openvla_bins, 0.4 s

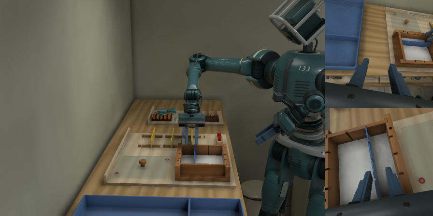R 121 142 1690, -4 93 -36, -100 -1 9, 28. L 322 99 1342, -73 58 37, 26 -27 93, 40. Base. Camera 702, -2 -96 -27

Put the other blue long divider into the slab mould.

119 107 202 131 127 129 65 128 128 128 128 128 128 94 128 128 128
